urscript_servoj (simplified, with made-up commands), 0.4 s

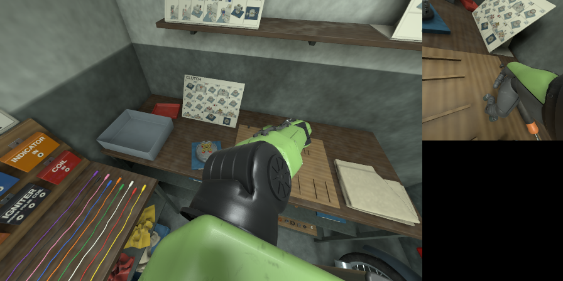R joints -45 56 20 48 84, -4 -720 41, 1 3 -100, 83 -56 -1, 12, tips 17 27 106, 17 66 108, 7 43 74, -10 40 66. Torso joints 857. Base. Head -66 52. Camera 80 -69 755, 25 -56 -79, -91 -41 0
servoj([-0.7880, 0.9809, 0.3571, 0.8342, 1.4583])
rq_move(223)
set_thumb([0.017, 0.027, 0.106])
set_index([0.017, 0.066, 0.108])
set_middle([0.007, 0.043, 0.074])
set_ring([-0.010, 0.040, 0.066])
set_torso([0.857])
set_base([0.000, 0.000, 0.0000])
set_head([-1.1527, 0.9089])

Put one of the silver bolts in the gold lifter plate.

servoj([-0.7777, 0.9703, 0.3649, 0.7982, 1.4597])
set_index([0.017, 0.066, 0.107])
set_middle([0.007, 0.043, 0.073])
set_ring([-0.010, 0.040, 0.065])
set_torso([0.854])
